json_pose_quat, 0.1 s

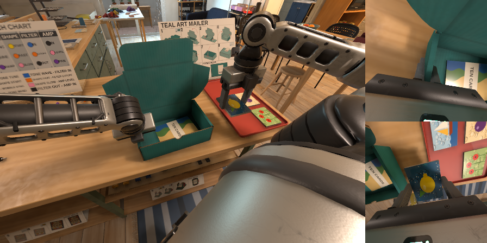R 257 -426 116, 0 -1 -100, -40 -92 1, 74. L 430 -141 25, 45 -17 -87, -36 -93 -1, 9. Base. Head -42 46. Camera 100 -54 399, 52 -46 -72, -67 -74 0
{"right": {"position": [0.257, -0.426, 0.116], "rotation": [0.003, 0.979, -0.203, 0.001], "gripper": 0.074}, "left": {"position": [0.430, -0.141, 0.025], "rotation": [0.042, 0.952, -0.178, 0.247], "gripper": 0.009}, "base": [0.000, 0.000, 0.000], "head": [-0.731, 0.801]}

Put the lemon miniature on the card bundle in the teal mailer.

{"right": {"position": [0.281, -0.384, 0.131], "rotation": [0.000, 0.980, -0.201, 0.002], "gripper": 0.068}, "left": {"rotation": [0.044, 0.952, -0.178, 0.246], "gripper": 0.000}}
